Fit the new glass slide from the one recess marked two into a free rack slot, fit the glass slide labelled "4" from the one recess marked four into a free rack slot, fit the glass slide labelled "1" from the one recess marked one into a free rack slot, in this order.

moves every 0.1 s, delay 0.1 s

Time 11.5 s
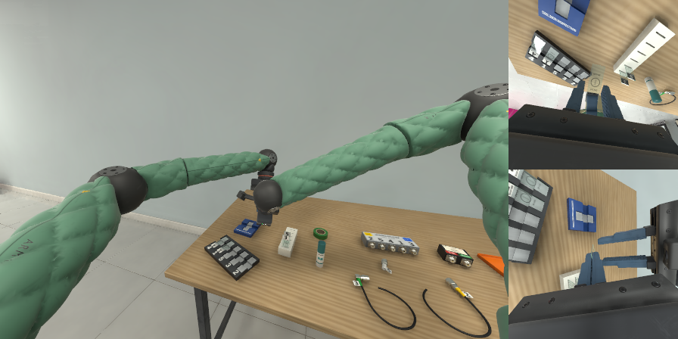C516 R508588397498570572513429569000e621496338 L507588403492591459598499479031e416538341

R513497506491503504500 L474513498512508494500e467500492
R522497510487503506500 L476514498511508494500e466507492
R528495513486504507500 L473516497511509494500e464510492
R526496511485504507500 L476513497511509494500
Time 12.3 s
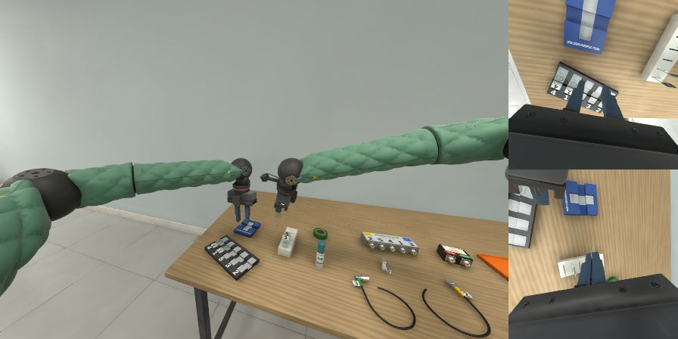C516 R525587405490589544529460587000e642506329 L486600402503600493588494454031e382539331

R525495510485504507500e514522499 L477512497511508494500
R525497510485504507500 L477512497511508494500
R525502511484504507500 L475513497511509494500
R519512508487503505500 L478511497510508495500
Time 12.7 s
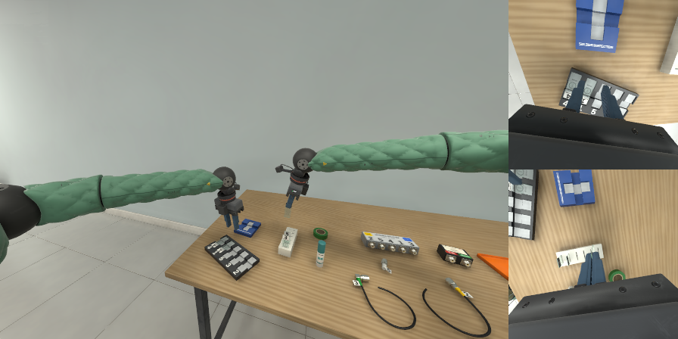C516 R536586410481596523537486592000e650515326 L476606402512599509581495442031e366545323

R511526504493502503500 L483508498507505496500
R505530501497501501500 L488505498506504497500
R502524500e497511510 L491504498505504497500
R500514499 L490503498504503498500
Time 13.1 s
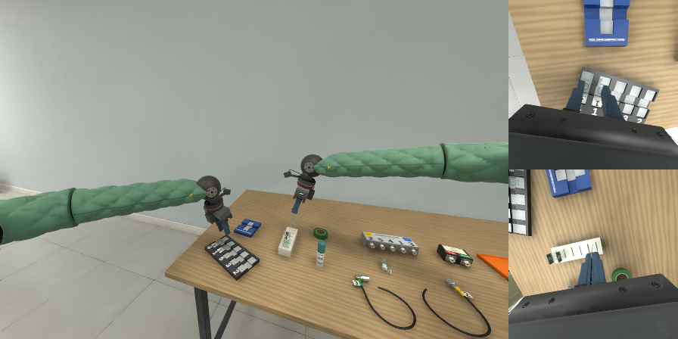C516 R542595413476597510541500591000e652521327 L468611401520596520575498434031e355551316

R499505499 L491503498504503498500
R499499499 L493502498503503498500
L494502499503502498500
L496501499502501499500
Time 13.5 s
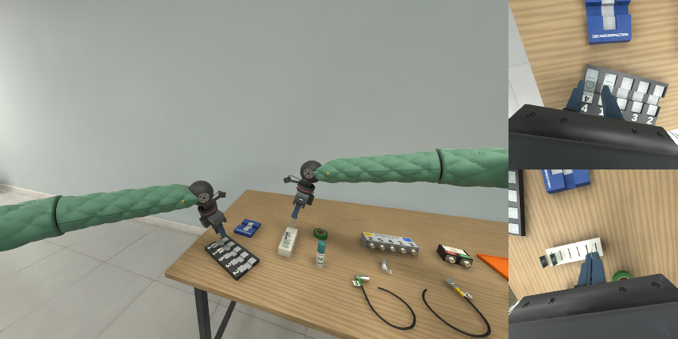C516 R542600413477597510541500591000e652523328 L465613401524594524572500430031e350554312

hold
hold
L499499499
hold
R499497498
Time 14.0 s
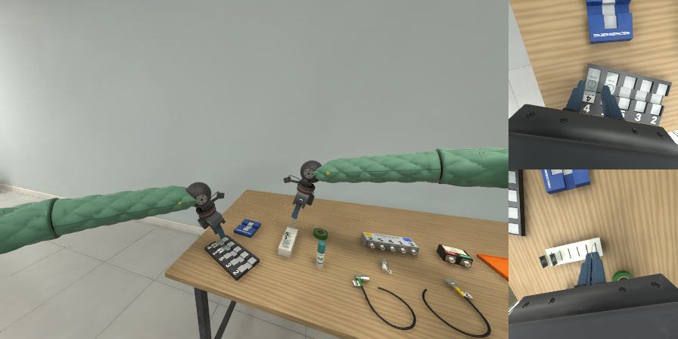C516 R542600413477597510541500591000e652523328 L464613401525594525571500430031e349555311

L499498498
hold
L499499499
hold
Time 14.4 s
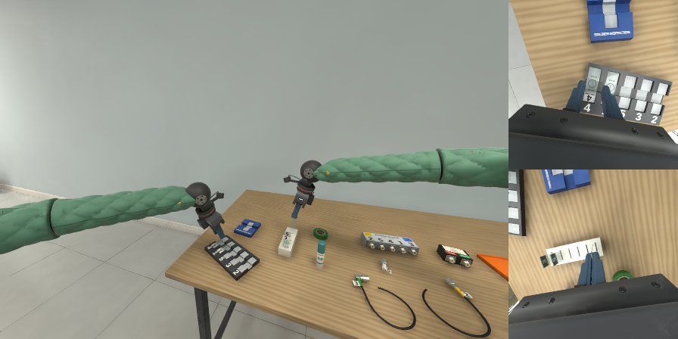C516 R542600413477597511541500591000e652523328 L464613401525594525571500430031e348555311

hold
R499499500
R499500501
R499502502
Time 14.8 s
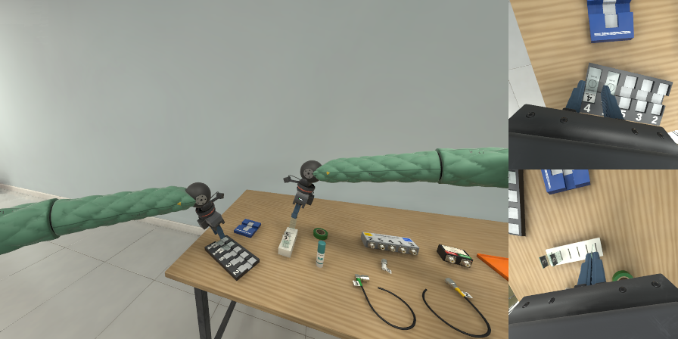C516 R542600413477597510541500591000e652523328 L464614401525594525571500430031e348555311

R500502502500500499500
R500502502
R499502500499500499500
R498502499499500498500
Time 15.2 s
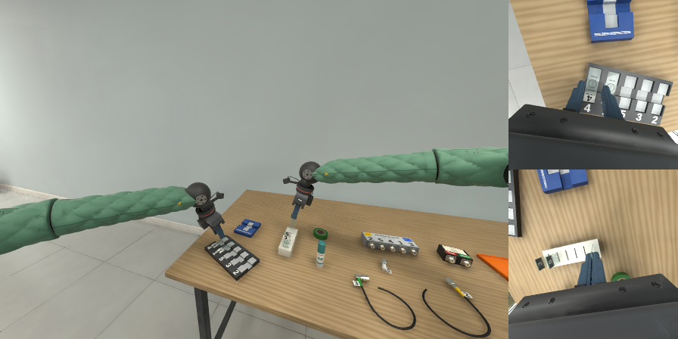C516 R542602414477597510541500591000e651523329 L464614401525594525571500430031e349555311

R499501499
R498501499499500497500
R498502499498500496500
R497503499498500495500
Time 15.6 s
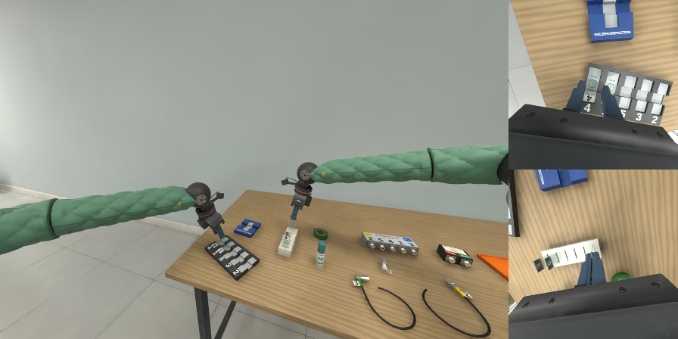C516 R542603415481598508541500591000e649521331 L463613401525594525571500430031e348555311

R498505500499500496500
R498503500499500498500
R500503499
R500503498
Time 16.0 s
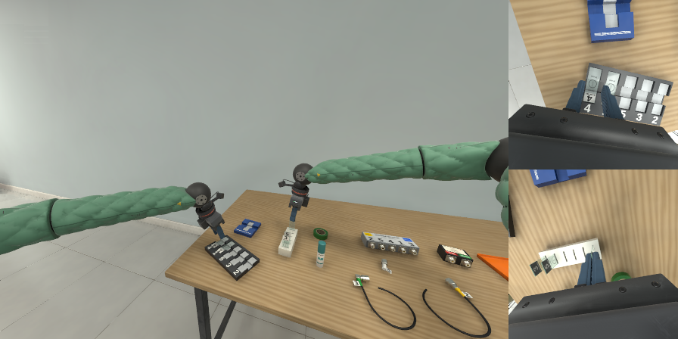C516 R541605415486599506541501591000e645519334 L464614401525594525571500430031e349555311

R500503498
R499503499
R499504499
R499503499
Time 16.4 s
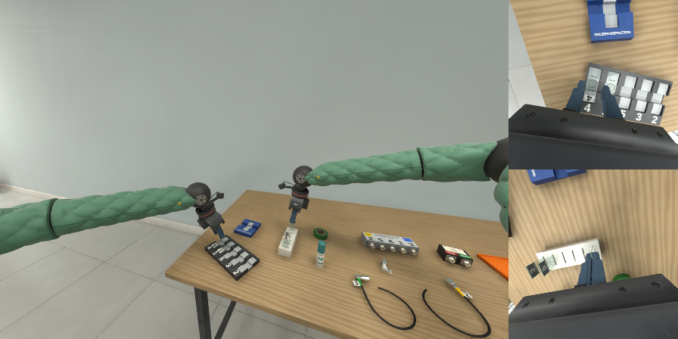C516 R541608415485599506541500591000e645520334 L464614401525594525571500430031e349555311

R500502499
hold
hold
R499499499500500499513 L500505499
